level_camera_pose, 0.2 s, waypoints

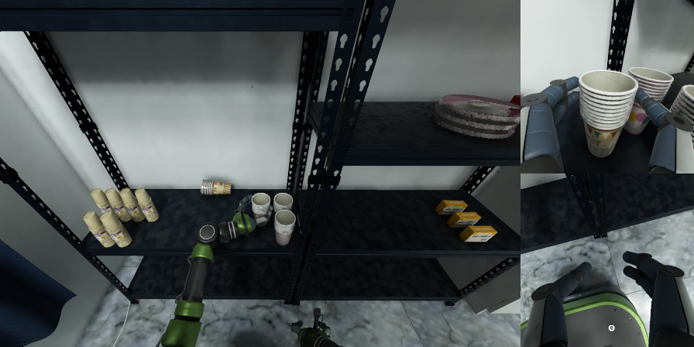R 172 845 214, 12 84 52, 98 -3 -18, 44, tips 0 -31 145, 12 30 146, -12 31 146. L -1 595 558, 53 1 85, 85 -1 -53, 76, tips 0 47 145, 12 -46 147, -12 -46 147. Base. Head 0 38. Camera 1277, 0 62 79, 100 0 0
R543711304512584552598497482044t500500500i500500500m500500500 L500649389553501585585499447076t500500500i500500500m500500500 B500500500 E500500

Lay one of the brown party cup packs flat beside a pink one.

Ri500499500 L500649389553501585585499447082t500503500i500497500m500497500
